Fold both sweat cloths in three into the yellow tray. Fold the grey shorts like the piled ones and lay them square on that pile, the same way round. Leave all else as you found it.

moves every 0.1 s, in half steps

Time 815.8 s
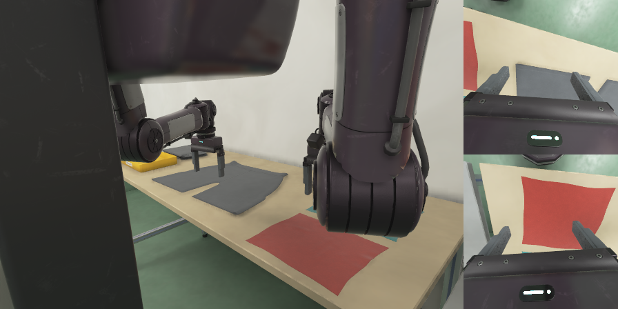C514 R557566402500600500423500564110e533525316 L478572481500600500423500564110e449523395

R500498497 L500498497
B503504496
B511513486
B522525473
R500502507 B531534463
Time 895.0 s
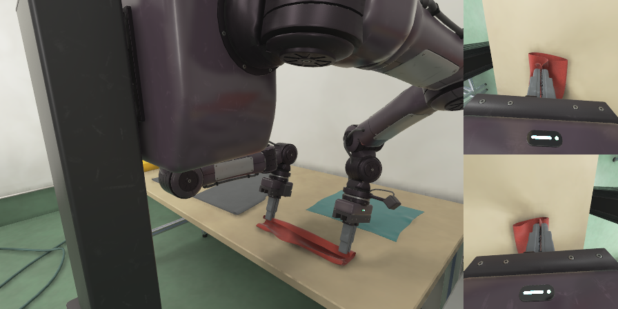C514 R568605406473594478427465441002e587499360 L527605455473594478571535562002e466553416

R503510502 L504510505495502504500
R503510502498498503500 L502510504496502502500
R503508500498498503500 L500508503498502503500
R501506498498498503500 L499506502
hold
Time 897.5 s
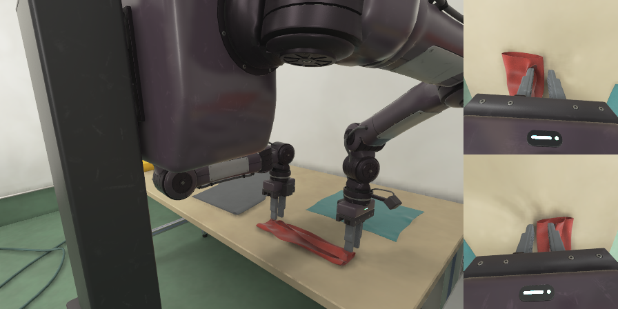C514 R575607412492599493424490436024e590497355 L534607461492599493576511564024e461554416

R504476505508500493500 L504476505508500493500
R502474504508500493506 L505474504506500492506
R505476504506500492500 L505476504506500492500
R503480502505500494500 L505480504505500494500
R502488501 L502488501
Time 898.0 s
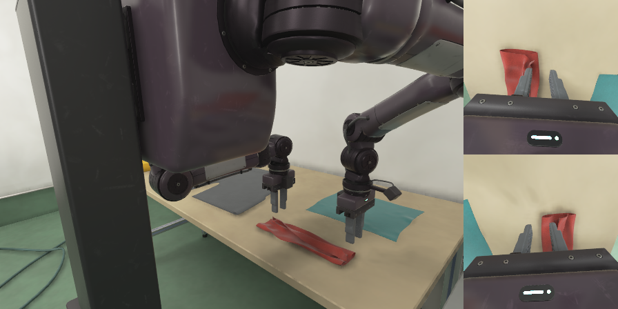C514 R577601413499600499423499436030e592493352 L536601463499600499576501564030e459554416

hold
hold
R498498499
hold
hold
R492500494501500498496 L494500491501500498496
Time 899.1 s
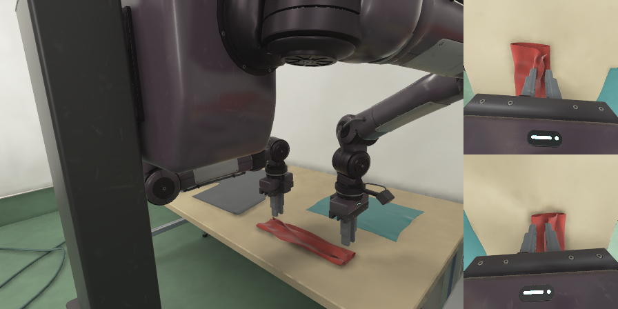C514 R571601410503600502423504436009e593494350 L533601455503600503576496564010e452555413

R473506483504500495500e501502496 L486506465504500495500
R473506483504500495500 L486504465504500495497
R475504484 L486504468
R475504484504500498492 L488504469502500497495
R478504486504500498500 L490504473
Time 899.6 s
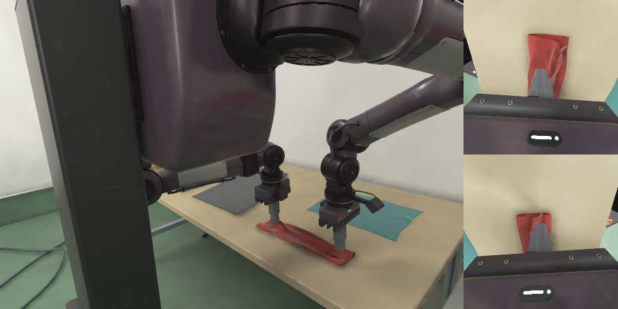C514 R565603406507600506423509436000e593495348 L530603446506600506576491564000e443554411

R484504488502500497500 L491504476502500497500
R492508494 L494508488
R495512496 L498512496
R498516499 L498516499
R500520500 L498520499
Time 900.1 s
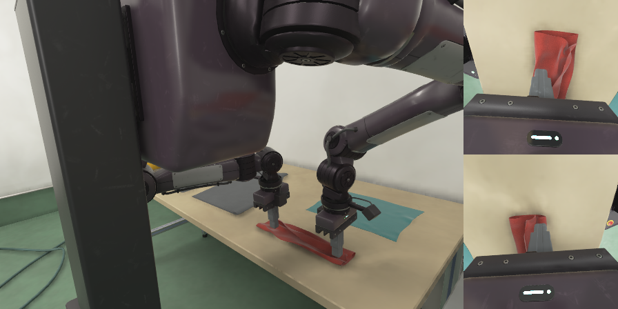C514 R563606405508600506423510436000e592497347 L529606444507600506576490564000e439553411

R500520500 L497522500
R498518499 L497520500
R498516499 L498516499
R498514499500500500510 L498512499500500500510
R498508499500500500509 L500508500500500500509
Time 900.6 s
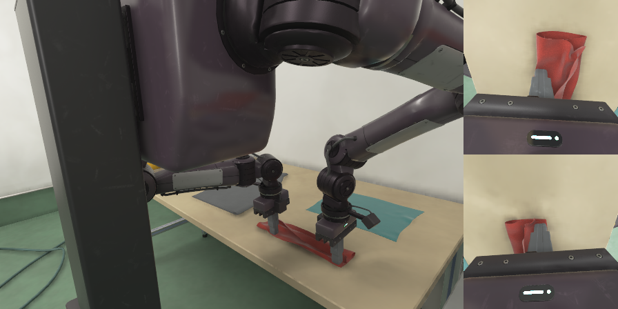C514 R563611405508600506424510436000e591500348 L529611444507600506576490564000e439553412

hold
hold
R498502499500500500504 L497500498500500500504
R500500500501500498500 L500500500501500498500
R503500502502500497513 L502500504502500497513
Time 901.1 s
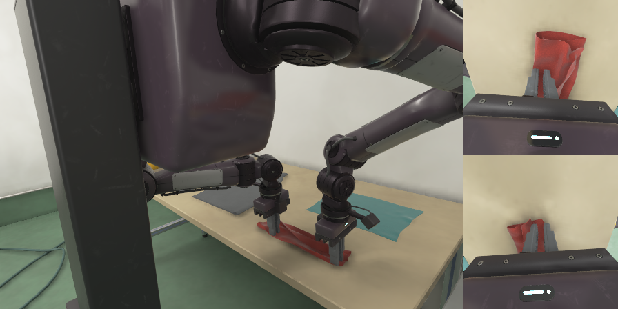C514 R563611405509599507424511436018e591500348 L530611444508599507576489564008e439553412

R505500504504500495500 L504498505504500495500
R505498504504500495507 L505498504504500495520
R505498504504500495500 L505498504505500496500
R505498504504500495507 L505500504505500496507
R505496504 L504500505
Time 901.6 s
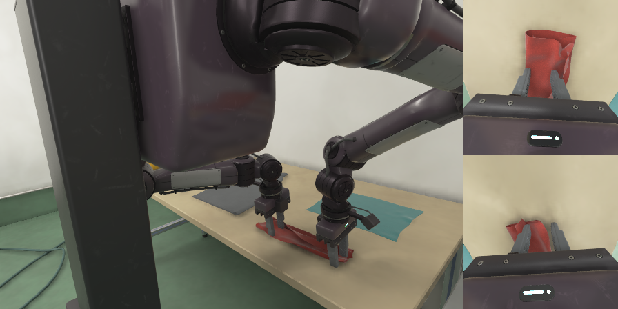C514 R565611406513599510424516437035e591500348 L531610446512599510575484564035e438553415

R506496505500500500507 L505500504500500500507
R505498506499500502500 L506500505499500502500
R505498506498500503507 L505502504498502503507
R505498504498500503500 L504502505498500503500
R505498504498500503507 L505502504498500503507
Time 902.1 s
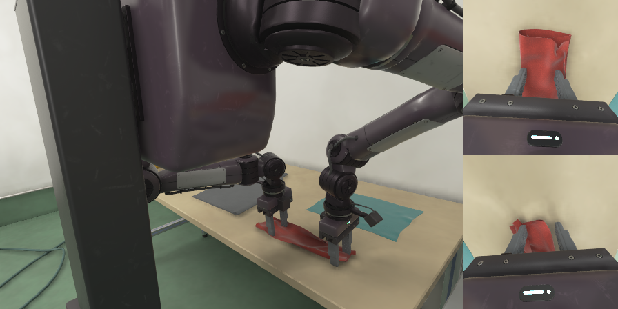C514 R567611408510599508424513436056e591500349 L533610447510599508576487564055e441554414

R505498504496500505500e498496509 L505500504498500503500
R504500505496500505507e499492512 L504502505498500503508
R504500505498500503500e497496510 L505500506496500502500
R505500504498500503500e497500508 L505502504496500502500
R505498504498500503500e498500506 L505500504498500503500
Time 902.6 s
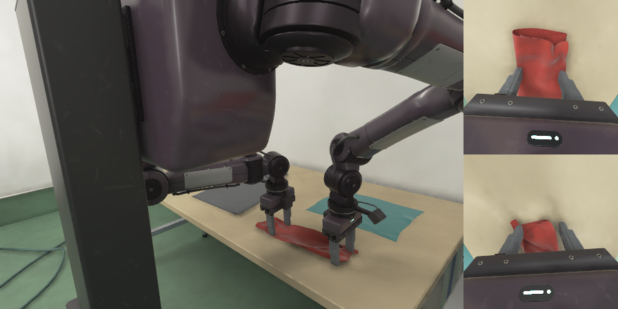C514 R569611409507600505424508436064e591499351 L534611448506600505576492564064e446554413

R503498502e498500506 L505500504
R502498501e498502503
R500498500500500500500
hold
R498500499
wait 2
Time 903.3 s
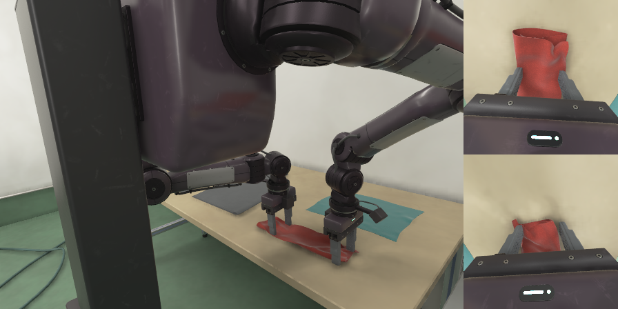C514 R569611410506600505424508436064e591499351 L535611449506600505576493564064e447554413

R498488499 L500488500
R498478499 L497478500
R498472499 L498474499
R498474499 L498476499
R497484500500506500500 L498484499500492500500
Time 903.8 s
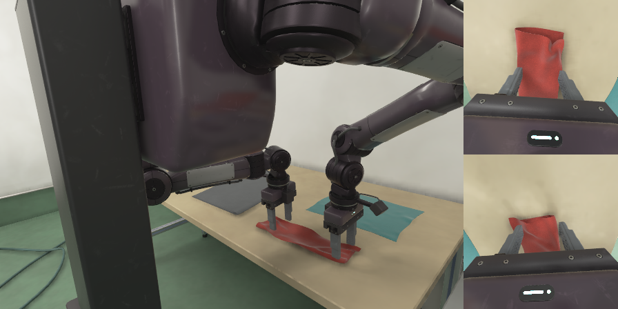C514 R569606410506600505424508436064e592496350 L535606449506600505576492564064e448554413

R497496500500514500497 L497494500498484499497
R496500502502518501500 L496498502500480497500
R496498502503520502500 L497498500500478497500
R496498502503524502497 L497498500500476497500
R496498502503526500500 L494498501498474499500
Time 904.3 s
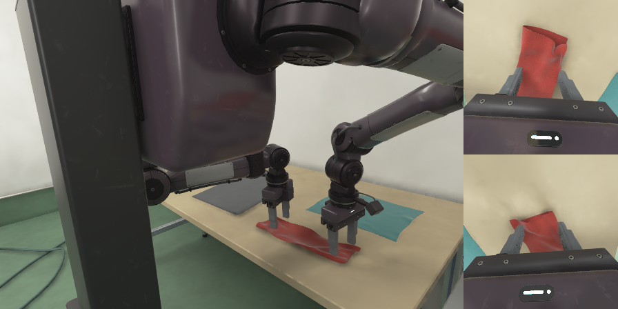C514 R569605410505600506413507451060e592498349 L535605450507600505563492578061e447554413

R496498502503526500500 L494500501497472498500
R495498504503526502497 L496500502498470496496
R495498504503530502500 L496498502500468497500
R496498505504530501500 L494498501500468497500
R496500502504530501500e499504502 L494498501498466496500
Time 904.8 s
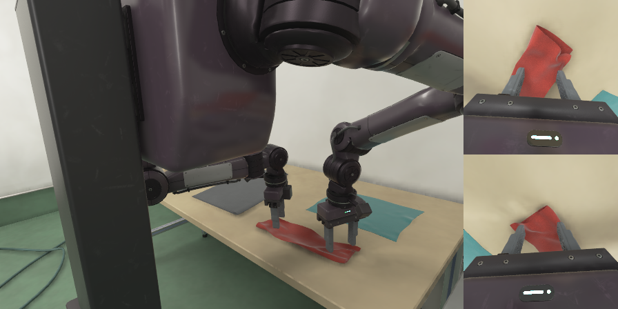C514 R568605412506600507403508476057e591501347 L534605450508600505537492592057e446554412

R495498504503532502496 L494498501498466496496
R494496505503534502500 L494498501498464496500
R495498504504534501500 L493500502498464496500
R496500502504532501500 L494500501498464496500
R496500502503532502496 L496498502498464496496
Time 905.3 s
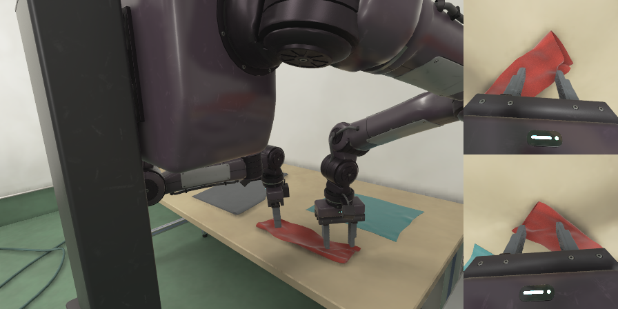C514 R567605413507599508400507505053e591503347 L533605451509599506507494600053e444554412

R495498504503532502500 L496498502498464496500
R495498504504532501500 L493498502500466497500
R495498504504532501500 L493498502500466497500
R496498502503532502497 L493498502498466496497
R498498503503530502500 L494498501498468496500
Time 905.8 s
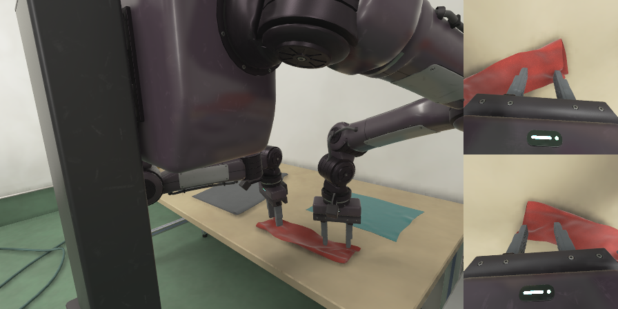C514 R566605414508599510408504538046e590506346 L531605452511599508470496595046e443554412

R496498502504528501500e498504503 L496498502498470496500
R496498502503526500500 L496498502500472497500
R496498502502524501497 L494498501500472497500
R496498505503522502500 L494498501498474499500
R496498502504522501500 L496500499498478499497
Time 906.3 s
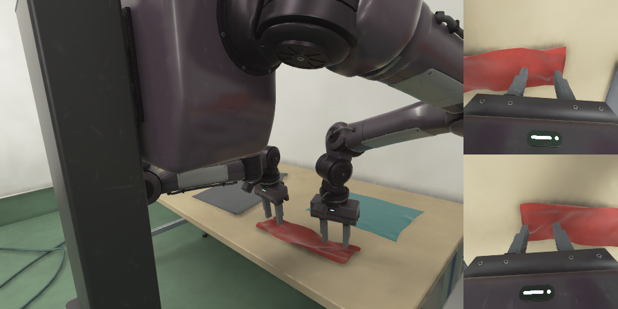C514 R565604415509599510420501559043e589508346 L530604452511599509445498584046e442554413

R497498500503520500500 L497500500500480497500
R497498500502516501500 L497498500500484497500
L497498500498490499500
R498500499500502500500
L498500499500500500500
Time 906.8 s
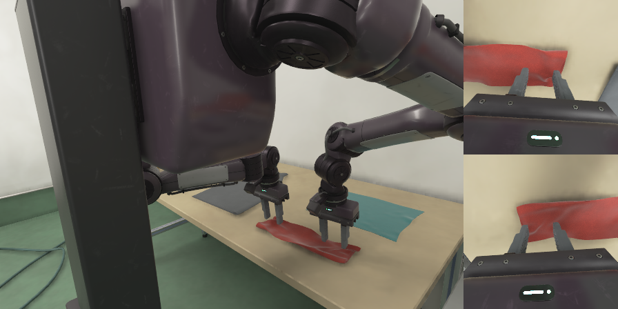C514 R565605416510599510427500569043e589509346 L530605453511599509435500576043e442554413

hold
hold
L498498499
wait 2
R498504499 L498504499
R500510500499502502500 L500510500499500502500
R500516500 L500516500498500503500
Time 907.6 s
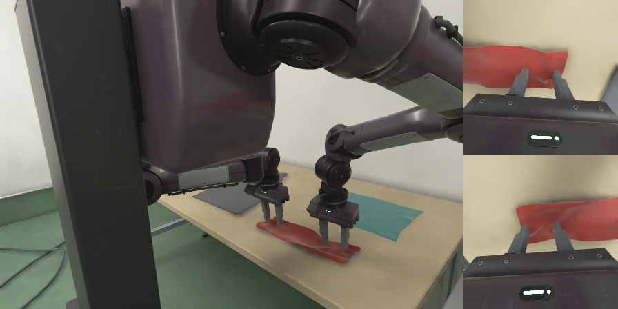C514 R565606416509599510428500569043e588510346 L530606453510599509436500577043e443554413

R499518502496500502500 L500516500498500503500
R498518499496502502500 L498518499
R498516499498502503500 L500518500499500502500
R498516499 L498516499498500503500
R500514500499500502500 L501510498
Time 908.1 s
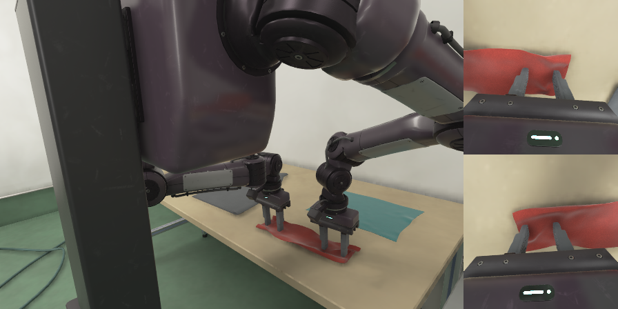C514 R565611416507599507428500570043e587512348 L530611453508599507436500577043e445555412

R498506499499502502497 L498506499
R498504499 L498506499500500500497
R500504500500500500500 L498506499499500502490
L498506499497500500490
L498506499498500499506
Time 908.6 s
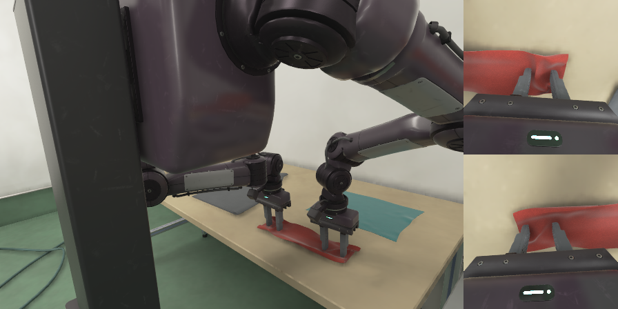C514 R565611416507600506428501570040e586513349 L531611453507600506436500576033e446555412

R498504499500500500496 L497506498500500500504
hold
hold
hold
R498504499502500501495 L498506499500500500493
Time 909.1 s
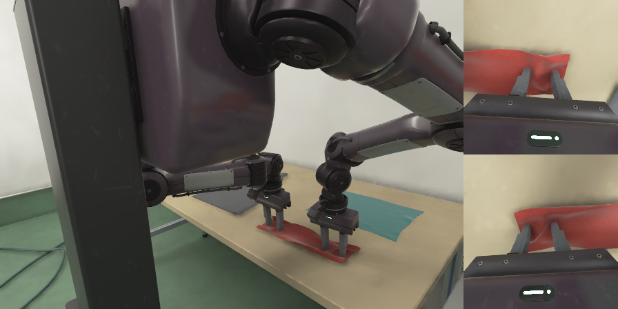C514 R565611416507600506428501570037e586513349 L531611453507600507436500577038e446555412

R497504500 L500506497
R494504501500500500494 L500506497500500500495
R493504502 L501506496
R493504502500500500495 L499506494498500499494
R493504502 L500506493
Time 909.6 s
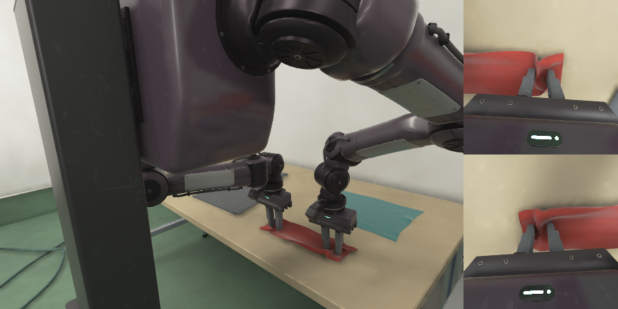C514 R565611417507600506428501570023e586513350 L531611452507600506436500577022e447555412

R494504501502500501494 L502506494500500500495
R493504502 L502506494
R496504502500500500494 L500506493500500500493
R493504502 L500506493
R494504501500502500496 L501506496500500500496
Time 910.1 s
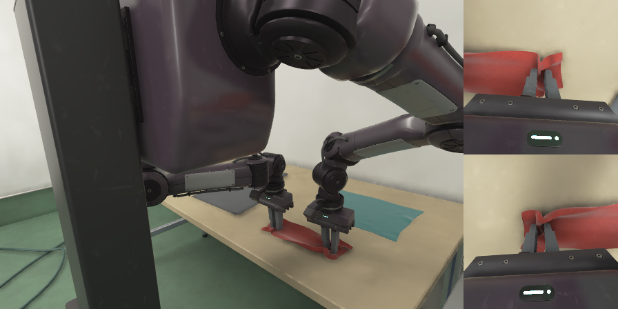C514 R564611418507600506428501570012e585513350 L532611451507600507436500577013e447555412

R493504502 L502506494
R496504502 L502506494500500500495
R496504502 L500506493500500500495
R493504502e497498508 L500506493
R492504504e497496508 L503506492
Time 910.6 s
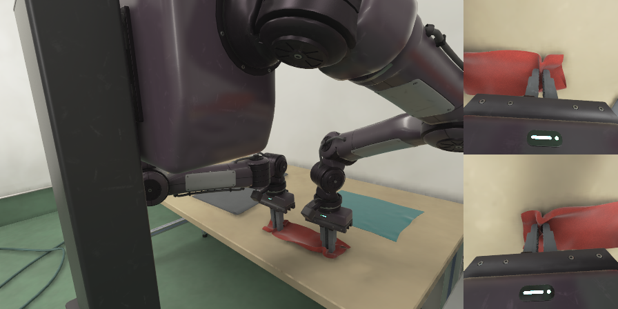C514 R563611419507600506429501570008e585513352 L533611450507599507436499576007e447555413

R495504504 L503506492
R496504502
hold
hold
hold
R498496499501500498500 L498498499
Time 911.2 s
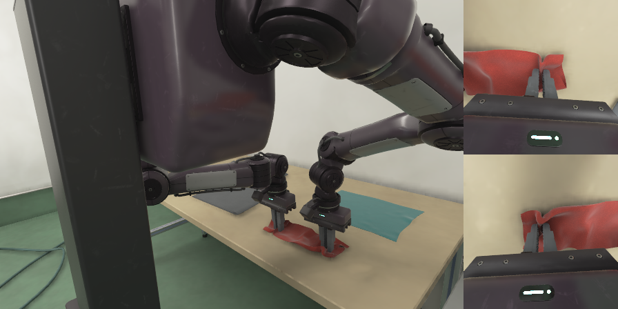C514 R562611420507600506429501570008e584513353 L534611450507600507436499577007e447554413

R498488499504500498500 L498490499500500497500
R501482498504502498495 L500482500504500495500
R501476498504502495500 L500476500504500495500
R500472500504502495500 L500472503504500495500
R502470501505502496500 L500472503504500495500
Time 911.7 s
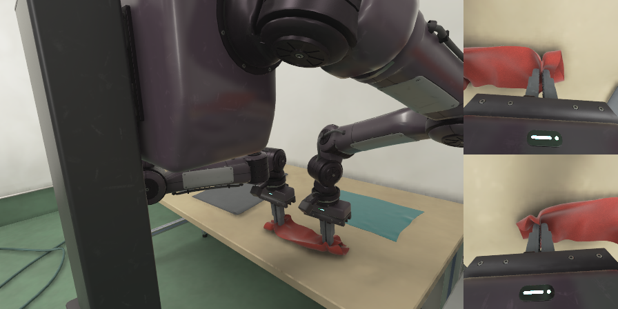C514 R562606420510599510430500571002e586511351 L534605450511599509436500577006e445554414

R503470500505504496500 L502470504504500495500
R503468500504504495500 L503468502504500495500
R503468500504502495500 L502468504505500496500
R503468500504502495500 L502468504505500496500
R503468500504504495500 L502468504504500495500
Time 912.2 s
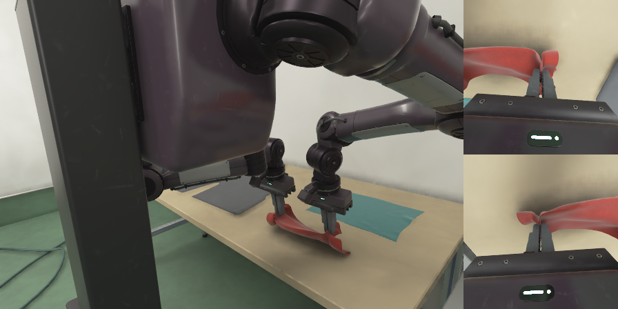C514 R563598420514598513432500573002e588508349 L535598451515598513436500577004e443554418

R502468501504504495500 L502468504504500495500e503500520
R500470500504502495500e508482503 L502470504504500495500
R501470498504502495500 L502472504504500495500
R503472500504502495500 L502474501504500495490
R500476500504502498500 L502476501
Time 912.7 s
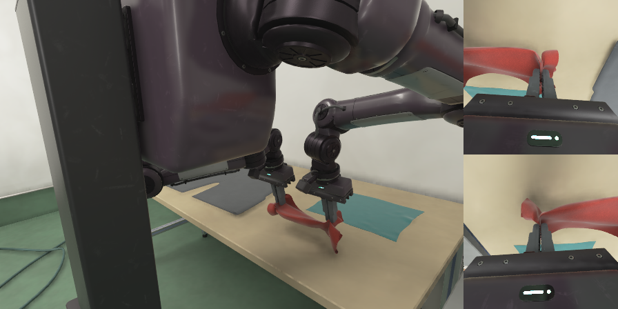C514 R564589420519597516434501575002e590505349 L536589453520597516436500577004e442553423

R500478500502502497500 L502478501504500498500
R501482498502502497500 L502482501
R500490500 L499488502501500498500
hold
hold
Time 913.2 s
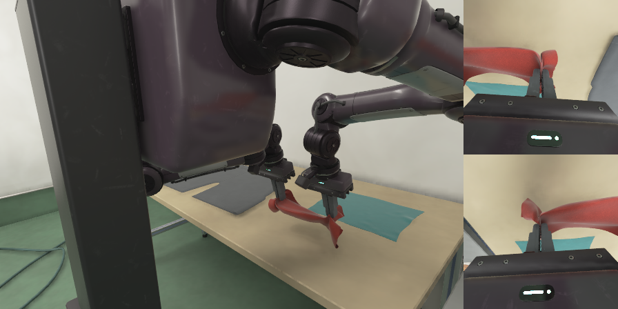C514 R565586421521596518434500576002e590503349 L536586453521596517436500577004e441553426

hold
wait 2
R498494499 L498494499
R500480497e500482500 L498482499e504484498
R500464497e500464500 L498466499e504466498
R498454499e500456500 L500454497e504458498
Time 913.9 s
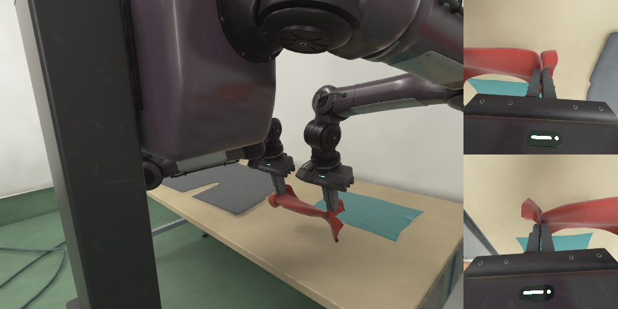C514 R565581421521596518434500576002e590499349 L536581453521596517436500577004e441549426

R497454498e500458500 L498454496e504458501
R498460499e500460500 L498460499e504460498
R498474499e500470500 L498474499e503470492
L498490499e505486494
hold
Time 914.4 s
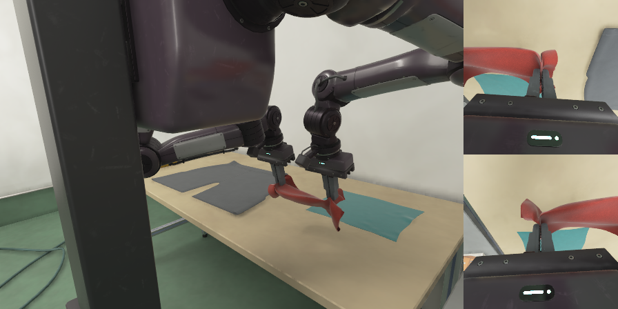C514 R565574421521596518434500576002e590491349 L536574453521596518436500577004e441540425

hold
hold
hold
hold
hold
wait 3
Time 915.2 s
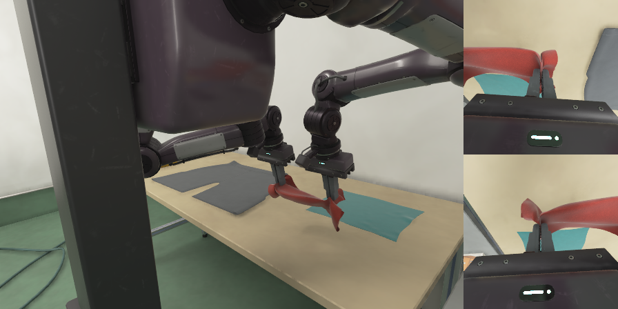C514 R565574421521596518434500576002e590491349 L536574453521596518436500577004e441540426

B500503500
B500506500
B500510500
B500513500
B500517500
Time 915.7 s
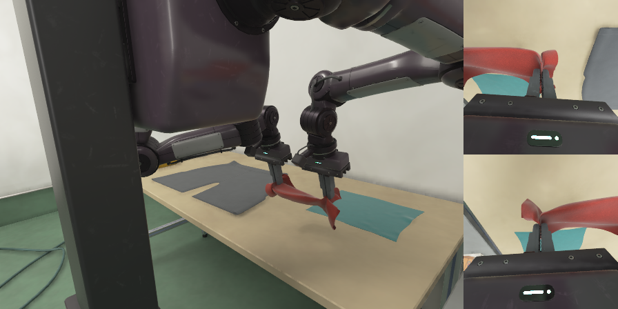C514 R562574423521596518434500576002e588491352 L534574456521596518436500577004e439540429

B500520500
B500523500
B500526500
B500529500
B500533500
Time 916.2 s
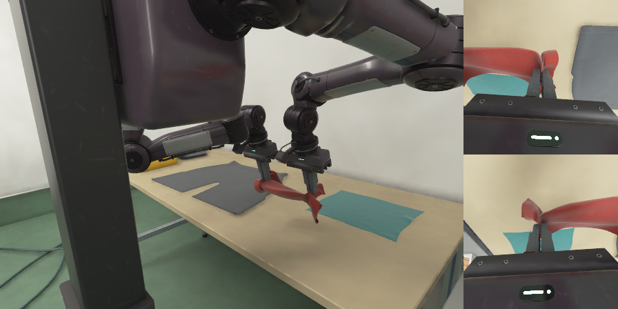C514 R554574434521596518434500576002e579491362 L525574466521596518436500577004e430540439

B500536499
B500539499
B500541500
B500544500
B500547500
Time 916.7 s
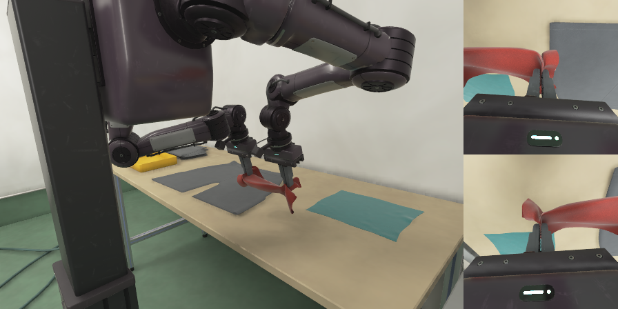C514 R540574450521596518435500576002e565491379 L511574483521596518436500577004e416540456

B500550500
B500552500
B501554499
B501556499
B500557500
